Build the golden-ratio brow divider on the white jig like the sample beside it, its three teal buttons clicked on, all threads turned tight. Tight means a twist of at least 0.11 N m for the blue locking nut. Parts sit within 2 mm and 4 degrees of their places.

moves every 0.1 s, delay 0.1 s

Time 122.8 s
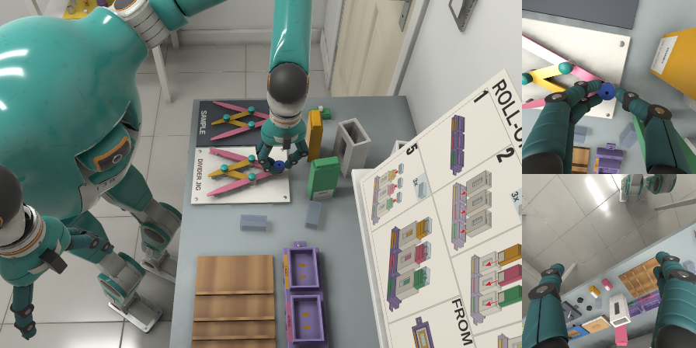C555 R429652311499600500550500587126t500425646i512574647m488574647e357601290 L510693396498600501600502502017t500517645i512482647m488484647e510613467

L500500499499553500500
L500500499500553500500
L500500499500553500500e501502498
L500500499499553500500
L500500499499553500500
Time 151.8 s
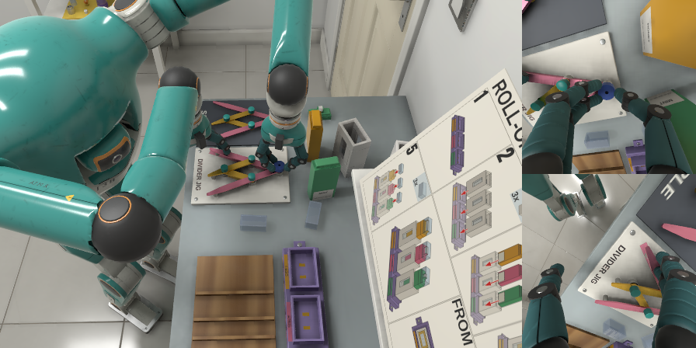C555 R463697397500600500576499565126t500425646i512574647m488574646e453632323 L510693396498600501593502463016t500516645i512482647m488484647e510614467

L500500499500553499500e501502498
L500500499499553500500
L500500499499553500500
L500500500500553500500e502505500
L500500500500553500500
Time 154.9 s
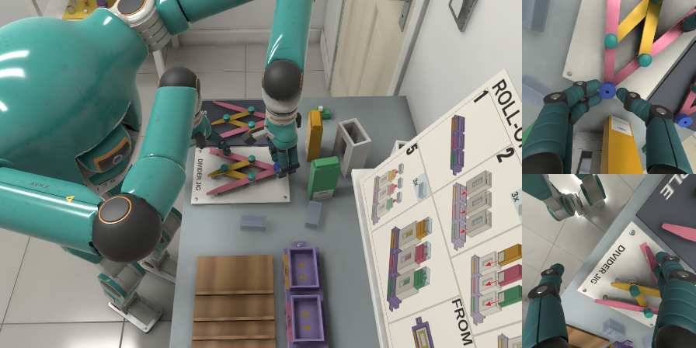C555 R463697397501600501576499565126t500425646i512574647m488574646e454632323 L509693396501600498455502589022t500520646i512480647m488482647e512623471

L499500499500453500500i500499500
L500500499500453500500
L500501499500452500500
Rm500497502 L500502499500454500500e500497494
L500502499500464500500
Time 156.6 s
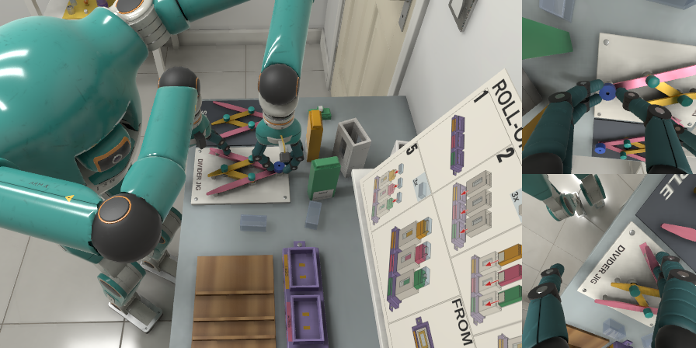C555 R463697397501600501576499565126t500425646i512574647m488574647e453632323 L508694396503600500400503491018t500518646i512484648m488482647e512621469

Lt500484493i500512495m500512495
Lm500511496
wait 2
L500500500500511500500
L500500500500520500500
L500500501500520500500e499498500
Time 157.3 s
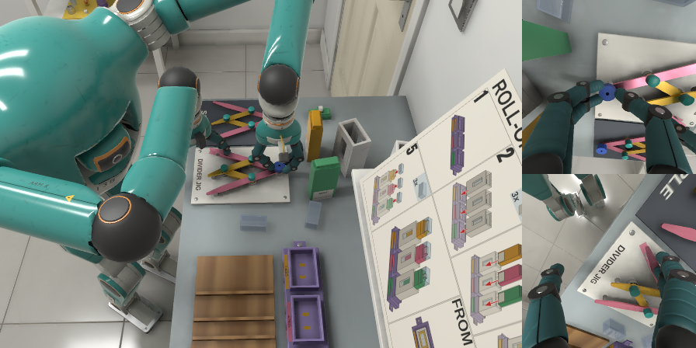C555 R463697397501600501576499565126t500425646i512574647m488574646e453632323 L508694396503600500400503498015t500516645i512485646m488484646e512621469

L499500501500516500500
L499500500500510500500
hold
hold
hold
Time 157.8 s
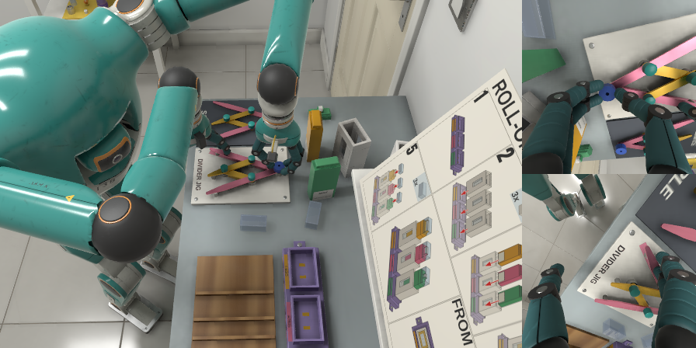C555 R463697397501600501576499565126t500425646i512574647m488574647e453632323 L508694396503600500403503522015t500516645i512485646m488484646e512621469

hold
L500500501500511501500
L500500501500521501500
Rm500498501 L500500501500520500500
L500500501500516500500
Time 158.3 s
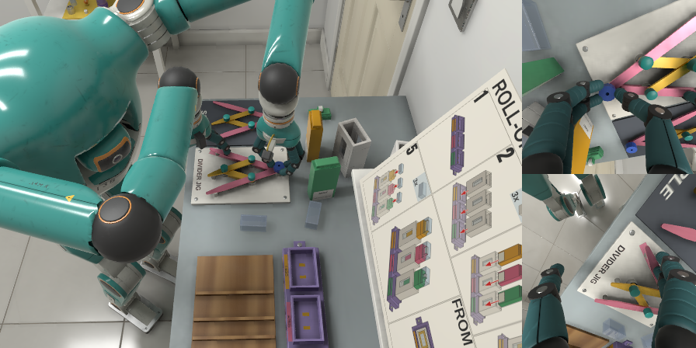C555 R463697397501600501576499565126t500425646i512574647m488574647e453632323 L508694396502600499408502540015t500516645i512484646m488484646e512622470

L500500501500510500500
hold
hold
L500501500500510500500
L500501501500520500500
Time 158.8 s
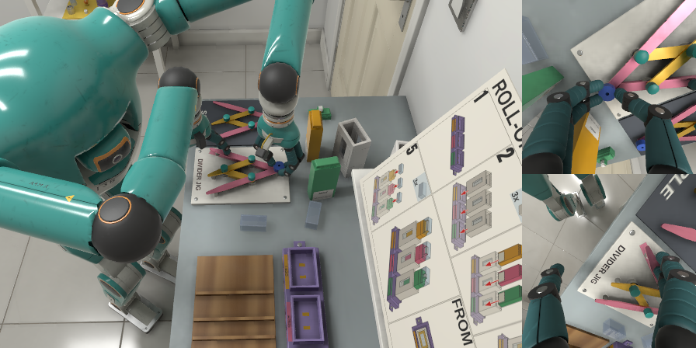C555 R463697397501600501576499565126t500425646i512574647m488574646e453632323 L508694396503600499415503552015t500516645i512484646m488484646e512622470

L500500501500521500500
L501501501500517500500
Rm500497502 L501501500500510500500
hold
hold
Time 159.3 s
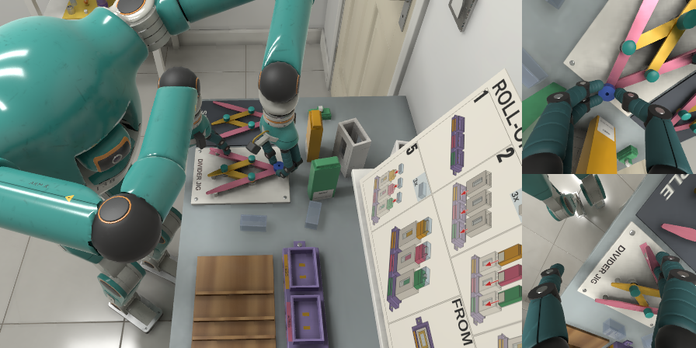C555 R463697397501600501576499565126t500425646i512574647m488575647e453632323 L508694396502600498433503574015t500516645i512484646m488484646e513623471

Rm500496501 L500501500500511501500e499496500
L501501501500521501500
L501501501500521500500
L500501500500517500500
L500501500500510500500
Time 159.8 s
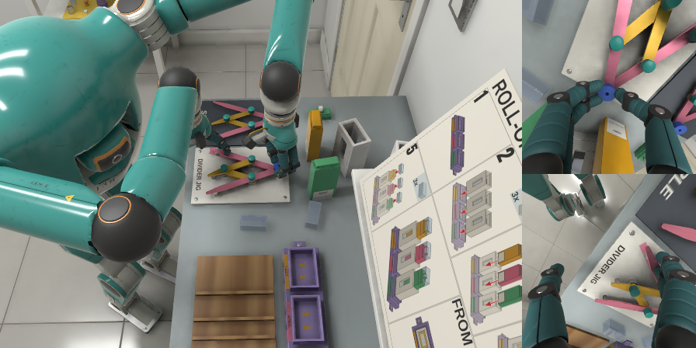C555 R463697397501600501576499565126t500425646i512574647m488574646e453632323 L508694396501600498454503589015t500516645i512484646m488484646e512623471

hold
hold
L500501500501511500500
L501501500500521500500
L501501500500521500500
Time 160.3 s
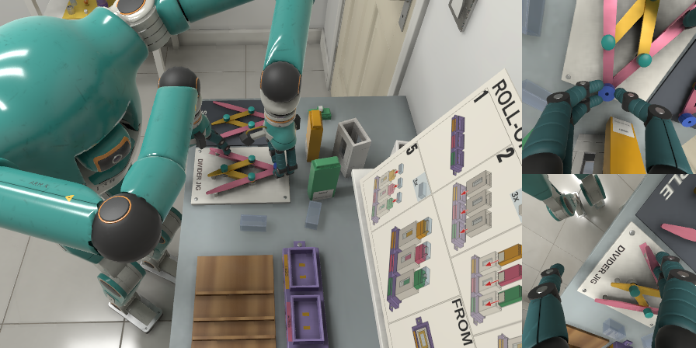C555 R463697397501600501576499565126t500425646i512574647m488574646e453632323 L508694396501600498469502595015t500516645i512484646m488484646e513623471

L500501500500517500500
L499501500500510501500
hold
Lt500486495i500515495m500508497
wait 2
L499501500500496500500
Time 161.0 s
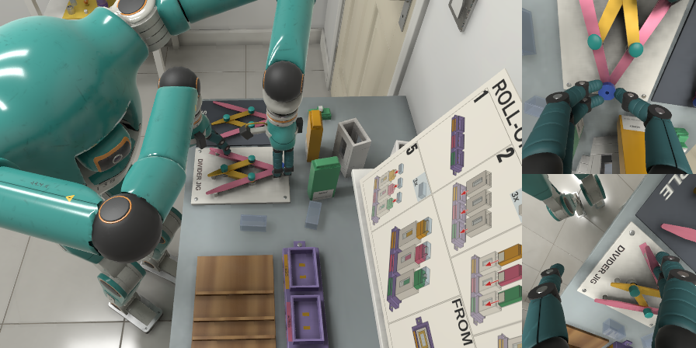C555 R463697397501600501576499565126t500425646i512574647m488574646e453632323 L509694397500600498488502599014t500516645i512483647m488486646e513624472

L499501500500492500500
L499501500500494500500
hold
hold
Lt500489496i500511496m500506498
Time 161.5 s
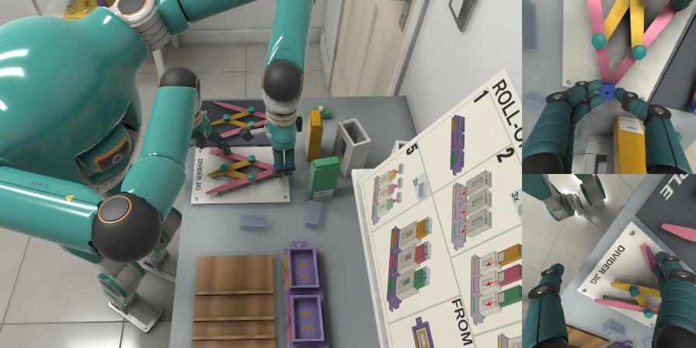C555 R463697397501600501576499565126t500425646i512574647m488574646e453632323 L509694397501600498481502598016t500517646i512482647m488485646e513624472

Lt500496499i500504499m500502500
Lt500501500i500499500m500499500
L500501500t500502500i500498500m500498500
Lt500503500i500497500m500497500
Rm500497502 Lt500504500i500496500m500496500
Lt500506500i500495500m500493500
Li500497500m500492501
Lm500496501
hold
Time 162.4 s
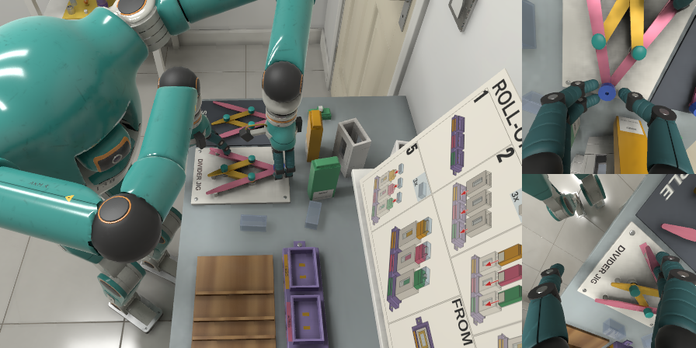C555 R463697397501600501576499565126t500425646i512574647m488574647e453632323 L509694397501600498480502598029t500523646i512477647m488478646e513624472

Rm500496501
hold
L500498500
L500490500
R500501499 L500481500
R499492499 L501474500e496488501
R499480498 L501469500e495485501
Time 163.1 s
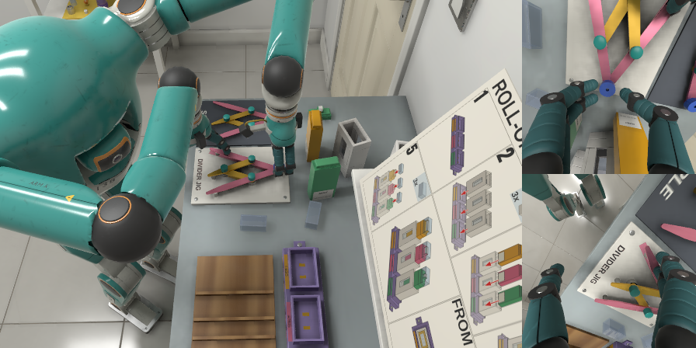C555 R463697397501600501576499565126t500425646i512574647m488574647e453632323 L509690397501600498480502598031t500524646i512477647m488477647e512623472

R499469496m500499500 L500460503e493482503
R498462491m500502499 L498452506
R494462479m500503499 L496452512
R492463468 L495456516
R491466463 L496466515
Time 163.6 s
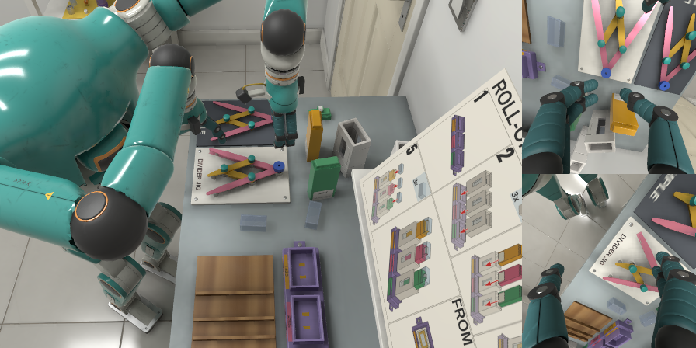C555 R462680392500600500576500565126t500425646i512574647m488572647e449623318 L508667400501600497480503598031t500524646i512477647m488477647e508614476

R491469464e475484469 L497478511
R493477472 L499490506
R496485481499500500500
R498493491
hold
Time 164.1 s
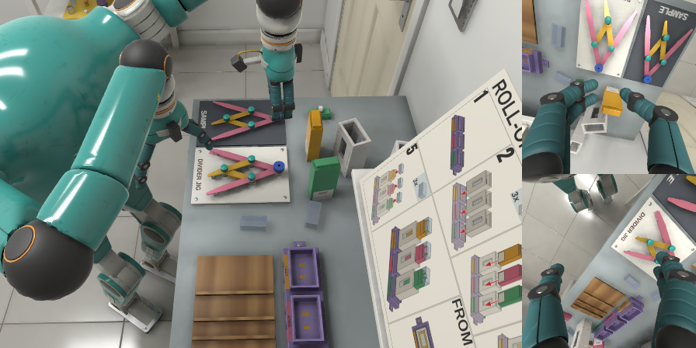C555 R458666376500600500576500565126t500425646i512574647m488574647e438617304 L507657405501600497480503598031t500524646i512477647m488477647e506611480

L500500500
hold
hold
hold
hold
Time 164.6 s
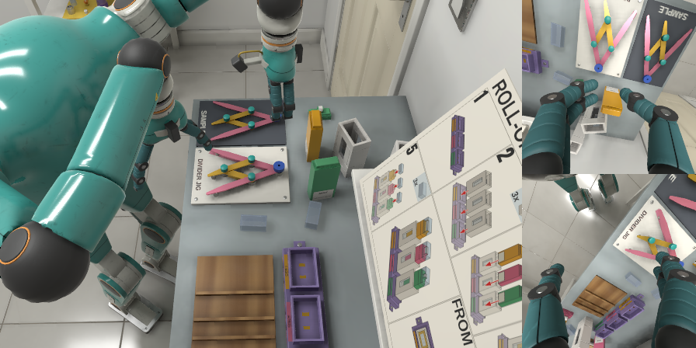C555 R458665375500600500576500565126t500425646i512574647m488574647e438616304 L507657405501600498480502598031t500524646i512477647m488477647e506611480

hold
hold
hold
hold
hold
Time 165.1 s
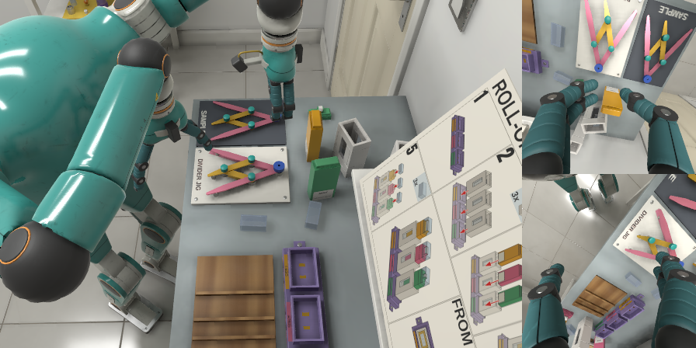C555 R458665375500600500576500565126t500425646i512574647m488574647e438616304 L507657405501600498480502598031t500524646i512477647m488477647e506611480

done
